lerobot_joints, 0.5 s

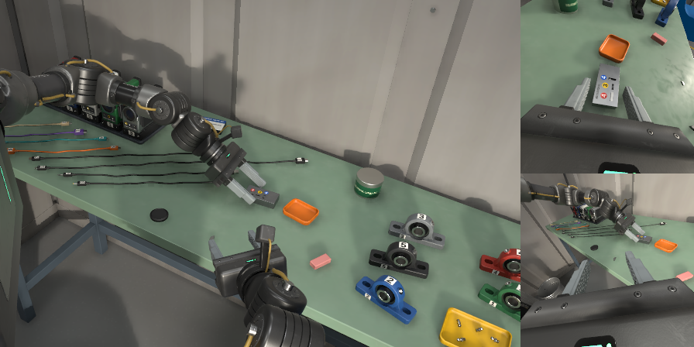R joints 50 29 -31 108 -69 13 -121, 494 -35 1037, -4 95 -29, 100 6 5, 62. L joints 51 56 -62 102 -31 -14 -107, 631 263 883, 65 -52 -56, -63 -78 0, 58. Torso joints 703. Camera 304 -670 1728, 26 73 -62, 96 -29 7
{"right_j1.pos": 50.1, "right_j2.pos": 28.9, "right_j3.pos": -31.1, "right_j4.pos": 108.1, "right_j5.pos": -69.4, "right_j6.pos": 13.2, "right_j7.pos": -121.5, "right_grip.pos": 57, "left_j1.pos": 51.3, "left_j2.pos": 55.8, "left_j3.pos": -62.0, "left_j4.pos": 102.4, "left_j5.pos": -30.8, "left_j6.pos": -13.7, "left_j7.pos": -106.8, "left_grip.pos": 53, "t1.pos": 702.6}

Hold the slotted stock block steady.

{"right_j1.pos": 50.1, "right_j2.pos": 28.9, "right_j3.pos": -31.1, "right_j4.pos": 108.1, "right_j5.pos": -69.4, "right_j6.pos": 13.3, "right_j7.pos": -121.5, "right_grip.pos": 57, "left_j1.pos": 50.8, "left_j2.pos": 55.1, "left_j3.pos": -62.0, "left_j4.pos": 101.5, "left_j5.pos": -29.9, "left_j6.pos": -13.4, "left_j7.pos": -107.4, "left_grip.pos": 17, "t1.pos": 702.6}
